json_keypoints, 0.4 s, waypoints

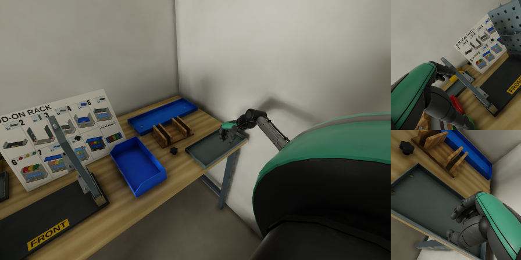R 439 -576 70, -1 0 -100, 100 0 -1, 21, tips 15 29 124, 21 65 125, 4 65 125, -12 65 121, -27 67 110. L 421 344 314, 36 -11 -93, -88 29 -38, 96, tips 15 12 123, 21 -106 124, 4 -106 125, -13 -107 122, -28 -104 102. Base. Head -41 38. Camera 78 -56 634, 58 -51 -63, -65 -76 2
{"right": {"points": [439.6, -576.3, 189.5, 418.2, -576.5, 69.6, 459.3, -576.3, 69.4], "thumb": [15.2, 28.9, 124.1], "index": [20.7, 65.0, 125.1], "middle": [4.3, 65.2, 125.1], "ring": [-12.2, 65.4, 121.2], "little": [-27.0, 67.4, 109.5]}, "left": {"points": [377.4, 357.3, 424.7, 369.8, 360.3, 291.6, 471.9, 327.2, 335.6], "thumb": [15.1, 12.0, 123.1], "index": [21.1, -105.7, 124.2], "middle": [4.0, -106.2, 125.3], "ring": [-12.5, -106.9, 121.5], "little": [-28.1, -104.4, 102.2]}, "base": [0.0, 0.0, 0.000], "head": [-0.708, 0.663]}

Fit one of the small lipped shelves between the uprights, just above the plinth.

{"right": {"points": [417.9, -580.2, 182.2, 397.3, -579.5, 62.3, 438.2, -579.8, 62.2], "thumb": [15.3, 28.7, 124.2], "little": [-27.1, 67.2, 109.5]}, "left": {"points": [377.1, 357.4, 424.7, 369.5, 360.4, 291.7, 471.6, 327.3, 335.7]}}
